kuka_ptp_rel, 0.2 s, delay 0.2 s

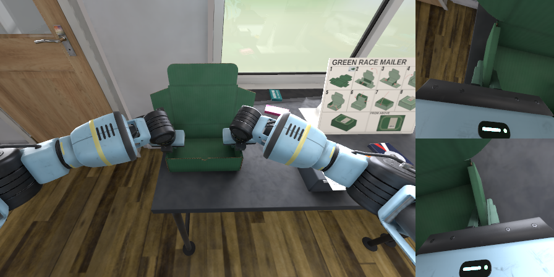R joints 94 22 -74 83 43 -81 58, 639 -110 23, 44 -3 -90, 1 -100 4, 12. L joints 99 28 -84 89 47 -74 65, 633 136 24, 47 2 -88, 1 -100 -2, 9. Torso joints 385. Base. Head 0 46. Camera 202 0 509, 70 0 -72, 0 -100 0

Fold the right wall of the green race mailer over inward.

R: PTP_REL {A1 -0.06, A2 -0.04, A3 0.02, A4 -0.18, A5 0.16, A6 0.03, A7 -0.13}
R: GRIP(10.9)
L: GRIP(4.5)
